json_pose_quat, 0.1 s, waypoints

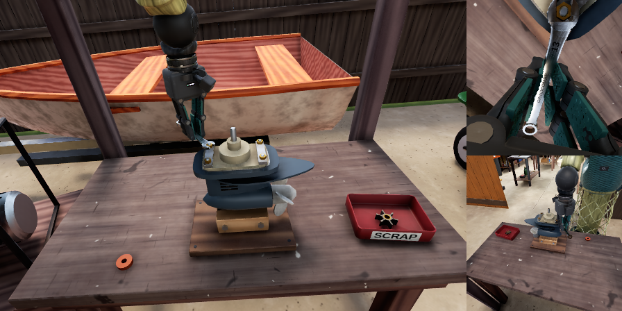R 764 -102 256, -1 2 -100, -70 71 2, 13. Base. Camera 236 -330 553, 80 20 -56, 20 -98 -7
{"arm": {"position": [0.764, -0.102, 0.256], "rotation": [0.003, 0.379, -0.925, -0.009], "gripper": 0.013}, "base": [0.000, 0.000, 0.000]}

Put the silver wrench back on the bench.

{"arm": {"position": [0.770, -0.109, 0.258], "rotation": [-0.002, 0.342, -0.940, 0.000], "gripper": 0.000}, "base": [0.000, 0.000, -0.001]}
